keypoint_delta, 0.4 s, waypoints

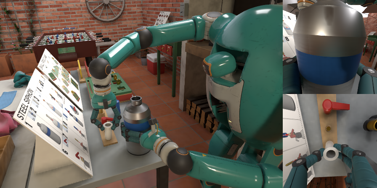R -151 431 625, -1 100 1, 95 1 32, 20, tips 0 -19 145, 12 17 146, -12 19 146. L -41 405 600, -56 0 83, 83 0 56, 73, tips 0 45 145, 12 -45 146, -12 -45 146. Base. Camera 501, -2 43 90, 100 4 0

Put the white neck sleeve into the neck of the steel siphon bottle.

R507432497513500504485500494t500507497i500494498m500494498 L499501500488500492513500508t500474496i500525497m500525497
